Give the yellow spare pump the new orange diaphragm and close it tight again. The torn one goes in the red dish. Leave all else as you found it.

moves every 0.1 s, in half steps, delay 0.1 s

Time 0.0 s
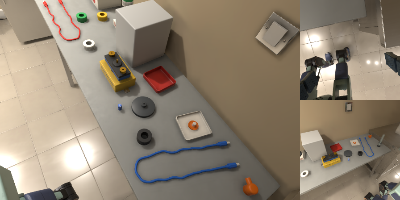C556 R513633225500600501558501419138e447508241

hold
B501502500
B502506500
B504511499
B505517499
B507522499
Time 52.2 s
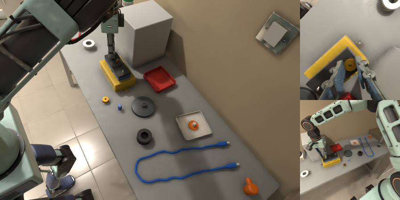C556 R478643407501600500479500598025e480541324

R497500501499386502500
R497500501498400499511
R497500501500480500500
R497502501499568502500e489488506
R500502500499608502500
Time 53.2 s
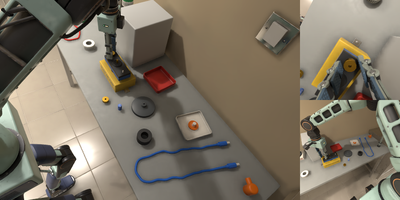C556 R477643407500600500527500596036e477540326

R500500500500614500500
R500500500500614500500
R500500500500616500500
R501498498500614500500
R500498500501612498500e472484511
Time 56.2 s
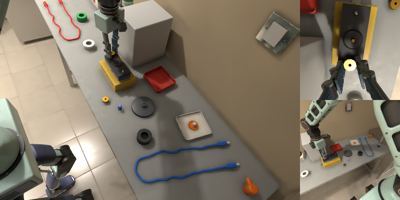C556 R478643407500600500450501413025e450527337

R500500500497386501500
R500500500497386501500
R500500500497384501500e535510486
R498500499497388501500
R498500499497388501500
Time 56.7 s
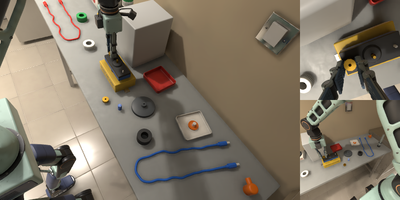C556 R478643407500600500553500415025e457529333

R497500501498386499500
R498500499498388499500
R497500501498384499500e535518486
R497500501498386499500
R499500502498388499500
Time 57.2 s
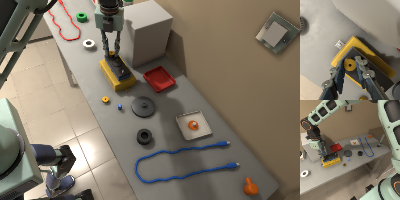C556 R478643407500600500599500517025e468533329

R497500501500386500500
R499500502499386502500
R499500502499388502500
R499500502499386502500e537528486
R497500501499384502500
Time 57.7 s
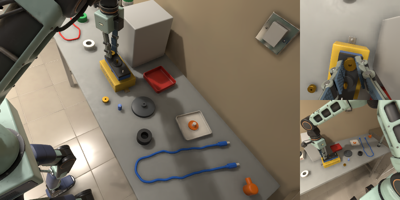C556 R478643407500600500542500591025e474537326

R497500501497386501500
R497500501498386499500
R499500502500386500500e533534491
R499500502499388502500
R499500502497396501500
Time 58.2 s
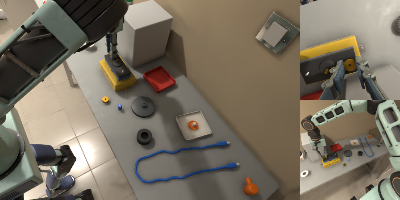C556 R478643407500600500432500573025e485546323

R497500503500434500500
R497500503500476500500
hold
hold
R497502501500548500511
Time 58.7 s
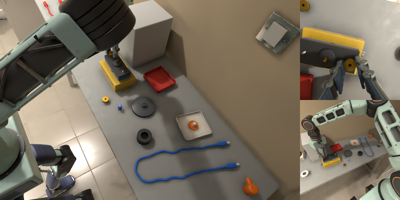C556 R478643407500600500413500550025e486549322

R497502501502596501500e480476507
R499502502502614501500
R500500500500616500500
R500500500500614500500
R500500500500614500500e473476509
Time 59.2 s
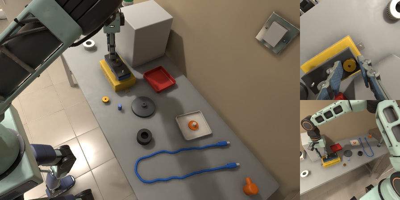C556 R477643407500600500484500599036e481543324

R501500498500614500500
R502500501500614500500
R500500500500612500500
R500498500501614498500
R501498498501612498500e470482510
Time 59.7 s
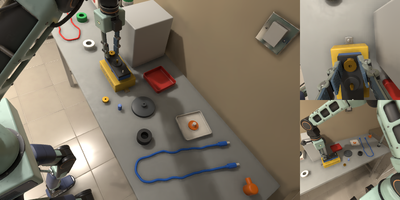C556 R477643407500600500580500560036e472536328

R500500500502612501500
R500502500502614501500
R500498500500612500500
R500498500500614500500
R502500501500614500500
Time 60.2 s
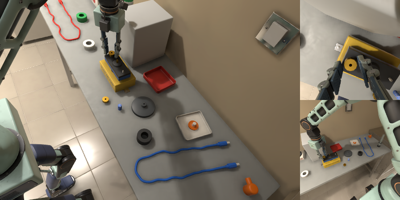C556 R477643407500600500591500459036e464531331

R501500498500612500500
R500500500501612498500e475490510
R500500500501614498500
R500500500500614500500
R500498500502612501500
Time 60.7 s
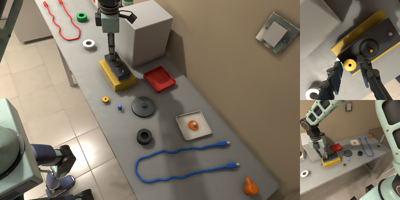C556 R478643407500600500506500400036e456529335

R500500500503610499500
R501500498501612498500
R500500500500614500500
R500500500500614500500
R500500500501606498482e479500509
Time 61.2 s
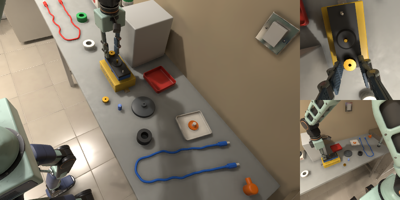C556 R478643407500600500415500447036e448527338

R500500500501564498500
R501500498500522500500
hold
R500500500500500500500
hold
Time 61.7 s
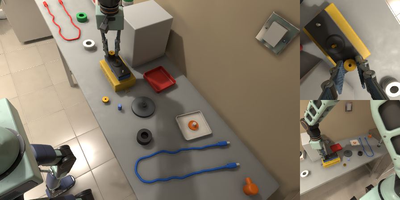C556 R478643407500600500401500484026e445527340

R500500500500492500500
R500500500500452500490
R500500500500408500500
R500500500500392500500
R500500500497388501500
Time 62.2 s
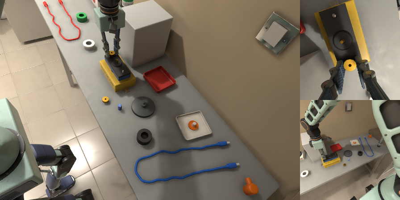C556 R478643407500600500419500441026e447527338

R500500500497386501500
R500500500499386502500
R498500499499386502500
R498500499497388501500
R498500499498386499500e535508486
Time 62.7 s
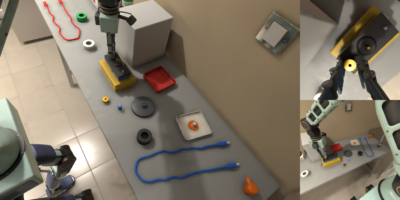C556 R478643407500600500512500401026e454528335

R498500499498386499500
R498500499497386501500
R498500499497388501500
R498500499499388502500
R498500499499386502500
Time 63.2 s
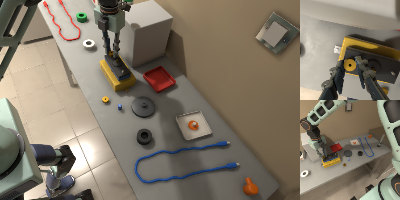C556 R478643407500600500597500474026e464531330

R498500499497386501500
R497500501497384501500e537522486
R497500501499388502500
R500500500499388502500
R500500500499386502500
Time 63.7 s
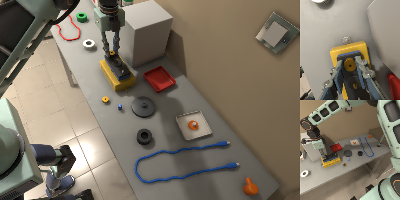C556 R477643407501600500569500572025e473536327

R500500500499386502500
R500500500500388500500e535528488
R499500502500388500500
R499500502497386501500
R499500502498384499500
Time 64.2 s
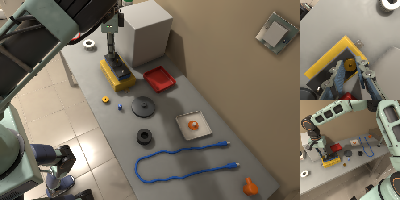C556 R478643407500600500469500595025e482543324

R499500502500386500500e529532492
R499500502500402500511
R499500504500482500500
R499500504500568500500
R500500500500606500500e478474507
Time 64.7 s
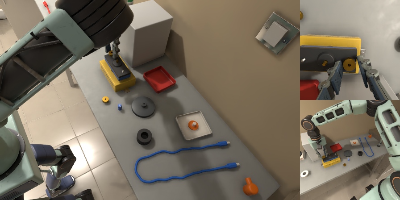C556 R477643407500600500428500570037e485547323

R501500498502614501500
R501502498502612501500
R500500500500614500500
R500498500500614500500
R500498500500612500500
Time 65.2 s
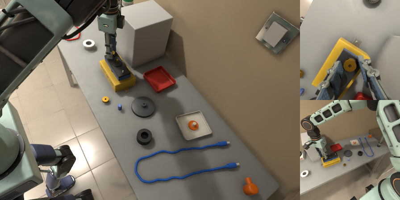C556 R477643407500600500528500596036e478540325

R501500498500612500500e472480511
R500500500500614500500
R500500500500616500500
R500498500501612498500
R500500500501610498500
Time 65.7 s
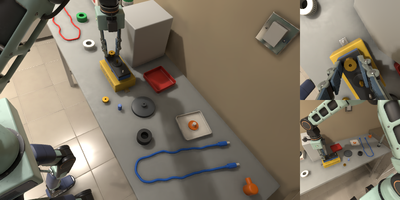C556 R477643407500600500598500522036e469534329

R500500500502614501500e473488509
R500500500502614501500
R501500498500614500500
R498500499500612500500
R500500500501612498500
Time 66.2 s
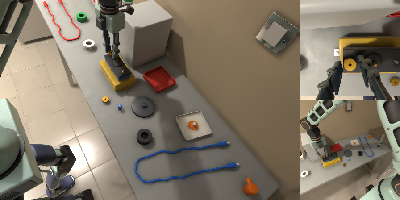C556 R477643407500600500557500418036e458529333

R500500500501612498500
R500500500502614501500e477494510
R500498500502612501500
R501500498500612500500
R500500500500614500500
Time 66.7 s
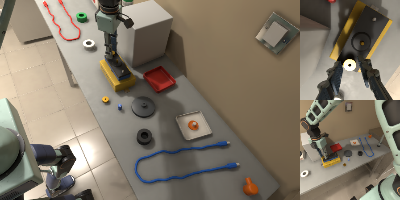C556 R477643407500600500465500406036e452528336

R500500500501614498500
R500498500501614498500
R500500500500604500500e481498510
R502500501500564500500
R502500501500522500500
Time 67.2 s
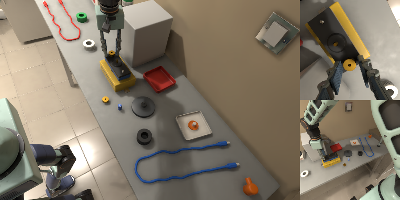C556 R478643407500600500402500480036e445527339

hold
hold
R500500500500498500482
hold
R500502500
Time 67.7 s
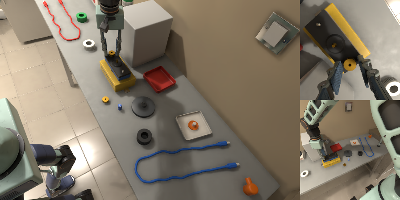C556 R477643407500600500401500484033e445527340

hold
hold
hold
R500502500500492500500
R500502500500452500490
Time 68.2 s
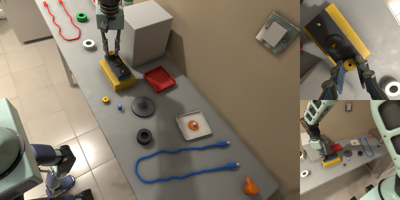C556 R478643407500600500401500483025e445527340

R500502500500410500500
R500502500500390500500
R500502500500386500500
R500502500498386499500
R500502500498386499500e532506484
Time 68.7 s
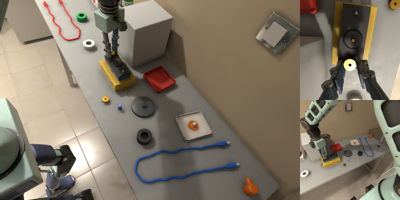C556 R478643407500600500459500409025e451527337

R500502500499384502500
R500502500499386502500
R500502500498388499500
R500502500498388499500
R500502500497388501500
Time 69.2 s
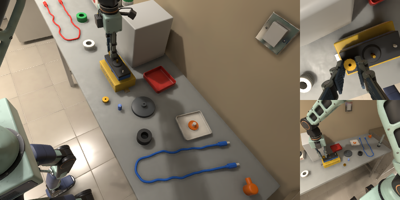C556 R478643407500600501561500421025e459529332

R499502502497384501500
R499502502498386499500e535516488
R499502502498388499500
R499502502498388499500
R499502502500386500500
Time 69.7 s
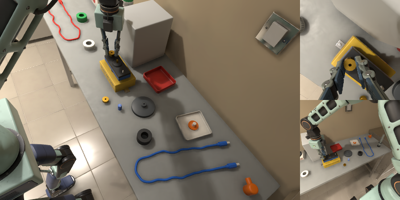C556 R478642407500600500600500506025e466532330

R497502501500386500500
R497502501500386500500e537524488
R497502501500386500500
R497502501498388499500
R497502501498386499500
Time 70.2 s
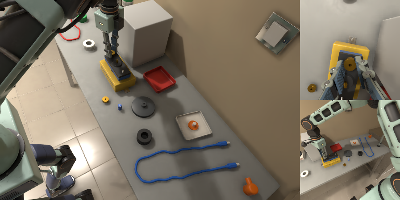C556 R478642407501600500533500595025e476538325

R497502501499384502500e536532490
R497502501499384502500
R497502501497386501500
R497502501497388501500e530536494
R497502501497402501511
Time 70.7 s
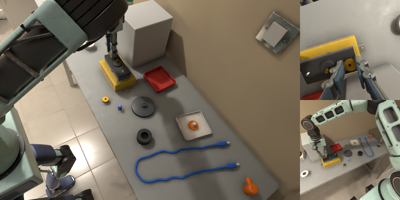C556 R478642407500600500440500580025e483544323

R497502501500484500500
R497502501500568500500
R500500500500608500500
R502500501500616500500e476474508
R500500500502614501500
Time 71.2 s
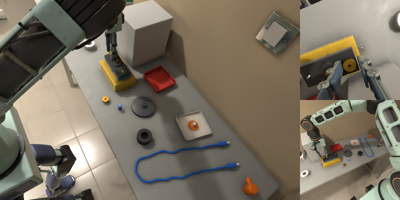C556 R477643407500600500464500593036e482544324

R500500500502616501500
R500498500500616500500
R500498500500618500500
R500500500500616500500
R500500500500616500500e470482510
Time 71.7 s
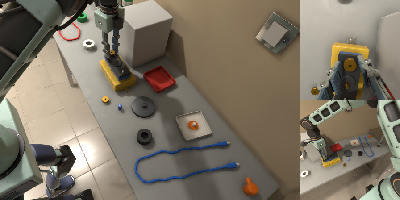C556 R477643407500600500567500574036e474537327

R500500500500616500500
R500498500501616498500
R500498500501616498500
R500500500502616501500
R501500498502616501500e475488510
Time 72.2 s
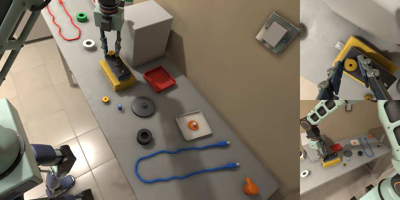C556 R477642407500600500597500474036e465532330

R501500498500614500500
R500500500500614500500
R500500500501614498500
R500500500501612498500
R500500500500614500500
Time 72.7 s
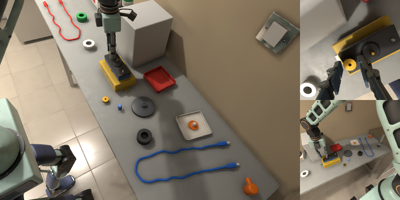C556 R477643407500600500511500401036e455528335

R500500500502616501500
R500500500501608498480e479496509
R500500500500568500500
R502500501500524500500
R501500498
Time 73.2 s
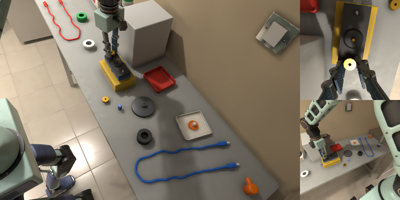C556 R477642407500600500441500419026e451527337

hold
hold
R500500500500492500500
R500500500500454500500
R500500500500414500500
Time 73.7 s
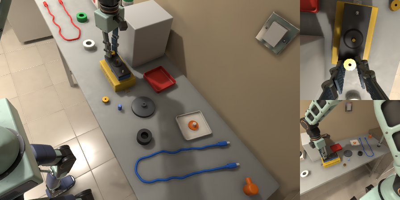C556 R477642407500600500447500415025e451527337

R500500500500396500500
R500500500500394500500
R500500500498392499500
R500500500498392499500
R500500500497392501500
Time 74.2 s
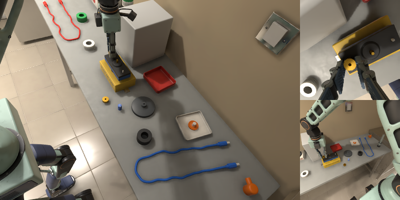C556 R477642407500600500550500414025e458529333

R499500502497392501500e535514488
R499500502498392499500
R499500502500392500500
R499500502500392500500
R499500502500394500500
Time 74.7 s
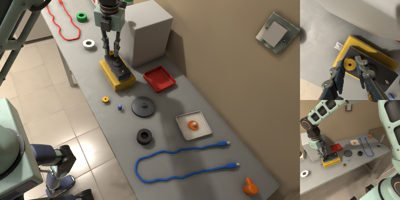C556 R478642407500600500599500488025e465531330

R499500502500394500500
R499500502500394500500e535522488
R497500503498390499500
R497500503498390499500
R497500503499392502500
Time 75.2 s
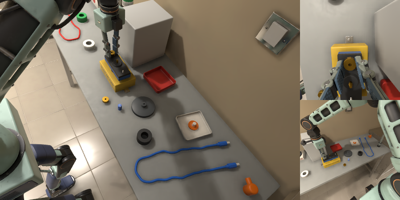C556 R478642407501600500562500579025e473536327

R497500501499394502500
R497502501499394502500e535528488
R497500501500400500500
R497494501499436502500
R497490501
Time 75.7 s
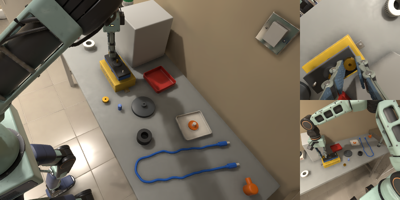C556 R478642407501600500472500596025e481542324

R497492501
hold
hold
R501500498500500500500
R501496498
R499480497500504500500
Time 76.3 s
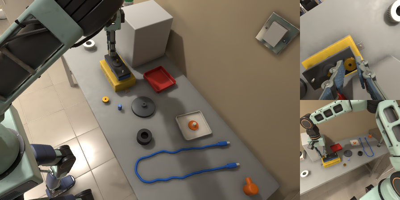C556 R477641407500600500468500595025e481543324

R497462492500510500500
R486458469500520500500
R472466440500528500500
R460484414500532500500
R454506401500536500500e463444428
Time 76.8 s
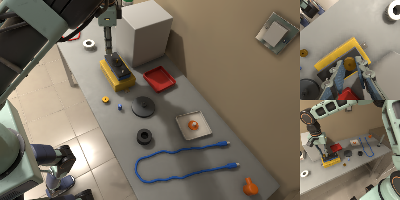C556 R474633400500600500482500598025e477534316

R457540406499542502500
R464570426499544502500
R480594458499542502500
R490604481499536502500
R498592495499524502500
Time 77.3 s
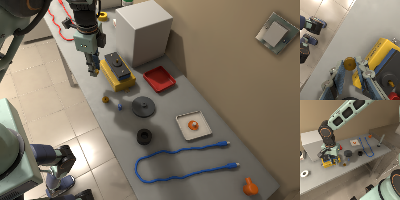C556 R464649378500600500524500597025e471527310

R500570500500514500500
R500548500501508498500
R500528500
R498514499500500500500
hold
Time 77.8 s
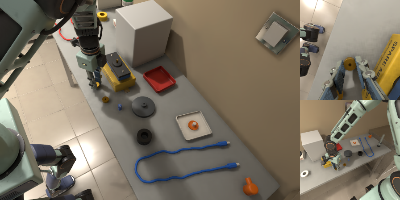C556 R464664378500600500534500594025e474532317

hold
R501502498500500500517
hold
hold
hold
